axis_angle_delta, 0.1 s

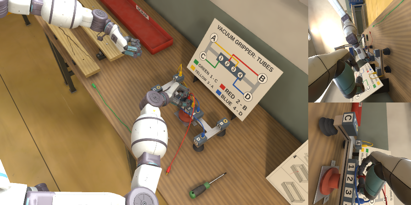R 908 -99 117, 65 -51 -56, 67 74 11, 0, tips 20 44 133, 31 70 137, 9 56 79. L 845 220 233, 80 -42 -42, 42 90 -11, 9, tips 24 -37 133, 26 -79 135, 9 -55 93. Camera 321 -635 1229, 32 46 -83, 82 -57 0

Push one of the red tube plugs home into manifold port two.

right position: 0.2 -0.1 0.0; rotation: -0.88 0.48 0.03 0.4; thumb: 0.4 0.2 -0.2; index: -0.3 -0.3 -0.4; middle: 0.0 0.0 0.7
left position: 0.2 0.0 0.0; gripper: 0.9; thumb: 0.0 0.0 0.0; index: 0.0 0.0 0.0; middle: 0.0 0.0 0.0
